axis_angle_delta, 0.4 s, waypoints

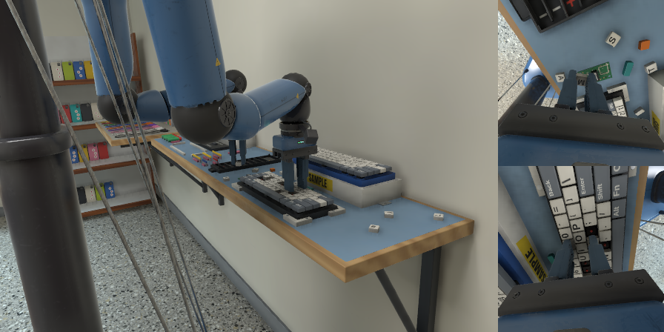R 406 -22 42, 0 0 -100, -100 0 0, 27. L 379 237 55, 0 0 -100, 83 -55 0, 18. Base. Camera -61 -722 319, 43 87 -26, 89 -45 -6

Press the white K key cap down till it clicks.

right position: 0.1 -1.4 1.7; rotation: -0.03 0.05 -1.00 3.0
left position: 0.0 -2.0 0.8; rotation: 0.00 0.00 1.00 11.7; gripper: 1.4
base: 0.0 0.0 0.0
